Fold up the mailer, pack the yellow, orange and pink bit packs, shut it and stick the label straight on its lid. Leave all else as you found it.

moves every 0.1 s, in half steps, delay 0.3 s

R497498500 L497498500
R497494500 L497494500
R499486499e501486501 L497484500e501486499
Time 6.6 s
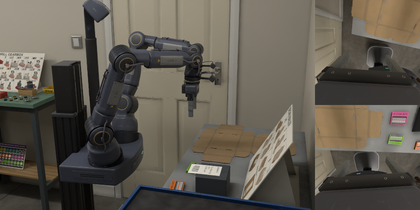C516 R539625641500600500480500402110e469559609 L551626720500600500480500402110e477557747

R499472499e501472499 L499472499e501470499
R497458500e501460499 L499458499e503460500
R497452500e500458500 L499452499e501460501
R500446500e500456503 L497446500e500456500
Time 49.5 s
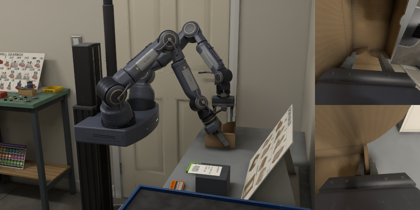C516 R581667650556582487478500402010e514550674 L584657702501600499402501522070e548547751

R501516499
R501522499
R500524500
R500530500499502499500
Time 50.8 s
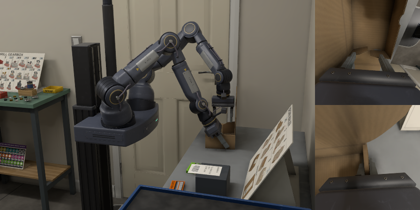C516 R581670650556582488479500402009e516553674 L584657702501600499402501522070e548548751

L488472533500474500460
L488484550500460500460
L487494562500450500460
L490502565500442500500
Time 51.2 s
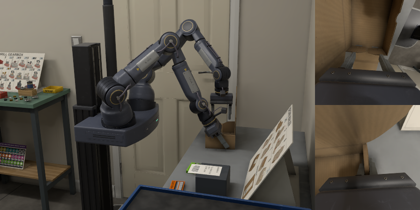C516 R581670650556582488479500402009e515553674 L581652706501600500401501512071e544543754

L495506559500444500500
L504512551500444500460
L511514546500446500460
L516516541501446501469
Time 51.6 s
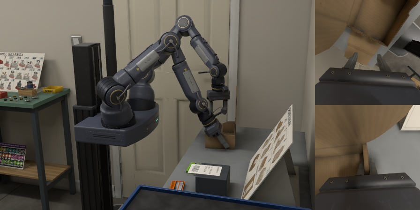C516 R581670650556582488479500402009e515553674 L579653720501600500404501472045e539539759

L519518541501444501500
L519518538500444500500
L521516539500444500500
L519516538500444500500
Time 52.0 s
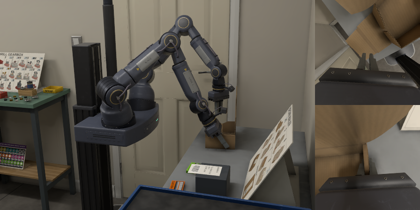C516 R581670650556582488479500402009e515552674 L583656729500600500423501436000e539540759

L518518536500444500500
L516524535500444500500
L516530529500448500500
L510540518500466500500
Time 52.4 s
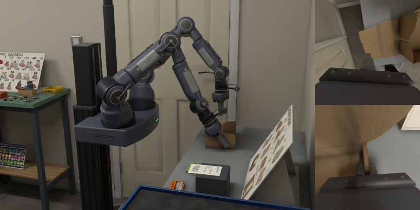C516 R581670650556582488479500402009e515552674 L587660738500600500457500410000e541542759

L506548508
L500546503500498500500
L499534499
L497518494
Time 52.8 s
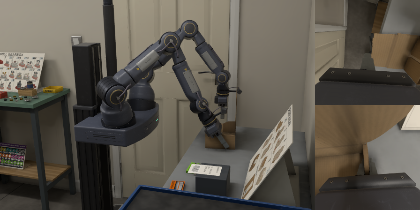C516 R581670650556582488478500402009e515552674 L590669742500600500481500402000e546547758

L497506489e504504499
L497498483e501500496
L495498482e503500491
L496498487e501500493
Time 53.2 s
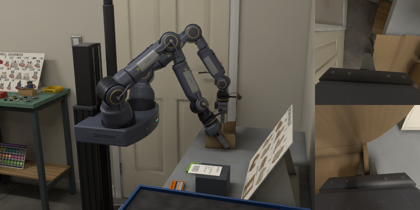C516 R581670650556582488478500402009e515552674 L590674741500600500481500402000e549550758

L496498487e500500497
L494488486
L494478486496500501500
L494474483483500503500
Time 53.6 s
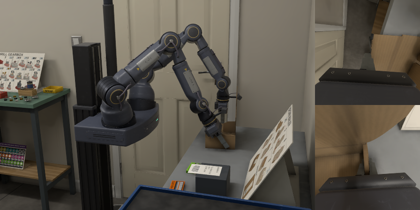C516 R581670650555582488478500402009e516552674 L590674740500600501482501402000e549550757

L494476483469500506500
L495476485459500508500
L495472482456500508500
L494472477455502504500
